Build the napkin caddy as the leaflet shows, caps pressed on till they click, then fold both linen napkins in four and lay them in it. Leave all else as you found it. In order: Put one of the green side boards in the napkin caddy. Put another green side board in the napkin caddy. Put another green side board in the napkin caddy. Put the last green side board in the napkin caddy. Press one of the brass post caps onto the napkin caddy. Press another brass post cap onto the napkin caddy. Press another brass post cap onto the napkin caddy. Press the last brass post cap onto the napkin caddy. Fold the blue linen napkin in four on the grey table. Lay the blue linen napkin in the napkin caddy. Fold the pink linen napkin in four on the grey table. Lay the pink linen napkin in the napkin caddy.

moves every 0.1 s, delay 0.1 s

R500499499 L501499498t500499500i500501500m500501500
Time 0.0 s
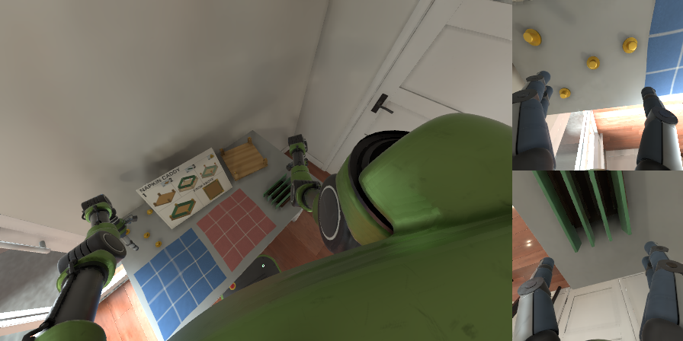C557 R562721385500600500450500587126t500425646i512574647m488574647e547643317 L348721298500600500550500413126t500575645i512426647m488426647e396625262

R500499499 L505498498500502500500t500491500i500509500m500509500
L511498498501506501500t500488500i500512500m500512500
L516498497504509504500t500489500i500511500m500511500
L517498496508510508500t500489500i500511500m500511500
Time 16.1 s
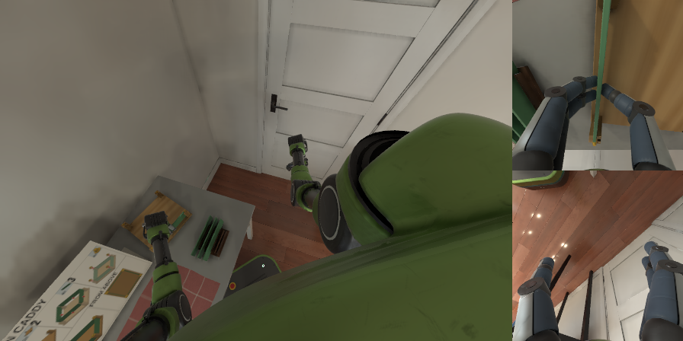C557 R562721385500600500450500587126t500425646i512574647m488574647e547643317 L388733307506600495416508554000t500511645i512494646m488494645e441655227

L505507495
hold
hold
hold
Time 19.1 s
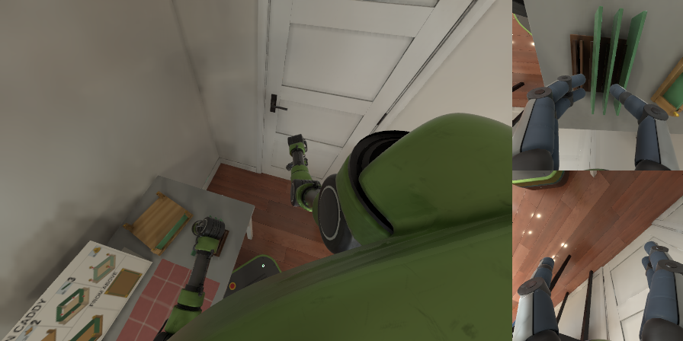C557 R561721386500600500450500587126t500425646i512574647m488574647e546643317 L444720296500600500405500532035t500527645i512474647m488475647e446656206

L501515499
L500508499
hold
L500501498
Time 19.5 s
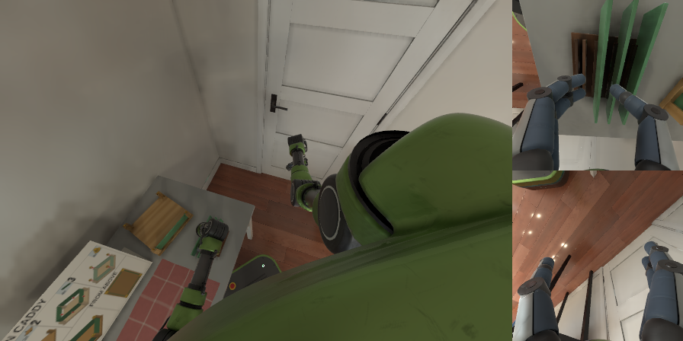C557 R561721386500600500450500587126t500425646i512574647m488574647e546643317 L445727296500600500405500531035t500527645i512474647m488475647e446656207

hold
hold
hold
L498505499t500497501i500505500m500505500
L497512500t500496501i500506500
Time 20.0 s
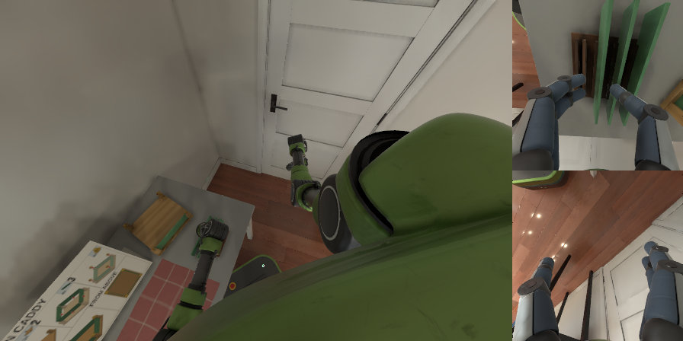C557 R561721386500600500450500587126t500425646i512574647m488574647e546643317 L445727296500600500405500531035t500527645i512475647m488475647e446656207

L496517500501500500500t500496501i500506500m500506500
L497518500t500494500i500506500m500506500
L498516499t500494500i500506500m500506500
L499512499t500494500i500506500m500506500
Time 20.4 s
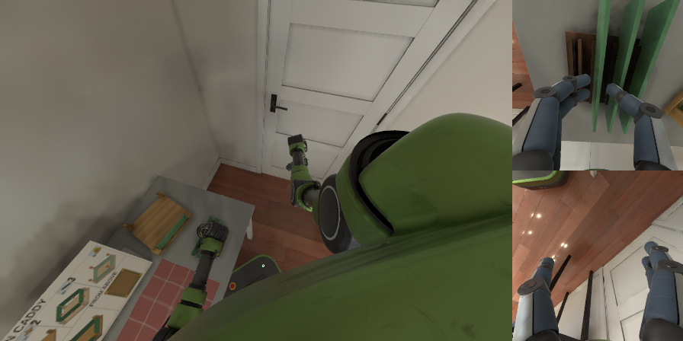C557 R561721386500600500450500587126t500425646i512574647m488574647e546643317 L444733297500600500405500531021t500521646i512482647m488482647e446656208

L499508499t500494500i500506500m500506500
Lt500494500i500506500m500506500
Lt500494500i500506500m500506500
L500500499t500494500i500506500m500506500
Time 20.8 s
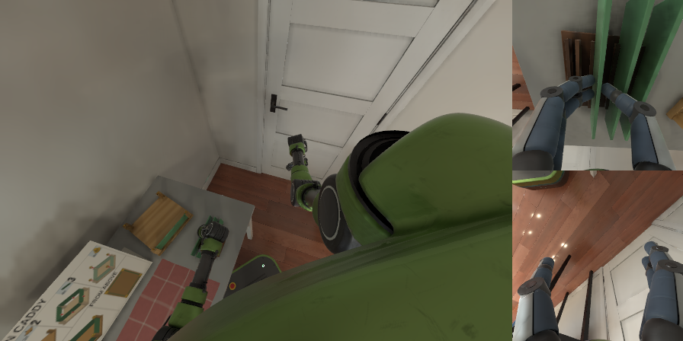C557 R561721386500600500450500587126t500425646i512574647m488574647e546643317 L444735297500600500405500531007t500513646i512489647m488489647e446656209

Lt500494499i500501499m500501499
Lt500495498i500505498m500505498
Lt500487493i500512494m500512494
L499499499t500479488i500519491m500519491
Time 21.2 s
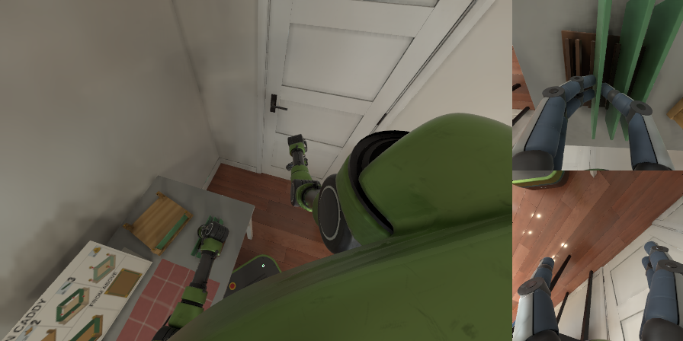C557 R561721386500600500450500587126t500425646i512574647m488574647e546643317 L444735297500600500405500531002t500510646i512490647m488490647e446656209

L500492499t500477487i500521490m500521490
L499482499t500479488
L497468498500499500500
L492458497500496500500
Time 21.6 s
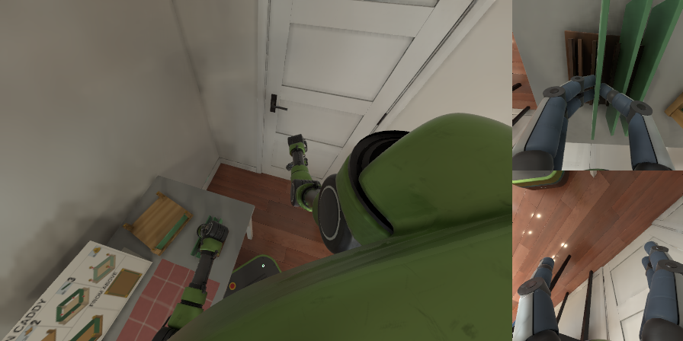C557 R561721386500600500450500587126t500425646i512574647m488574647e546643317 L444732297500600500405500531000t500508645i512491647m488491647e446656208

L477455495499487499500
L460459492498477499500
L444471491498467498500
L434481492497461497500
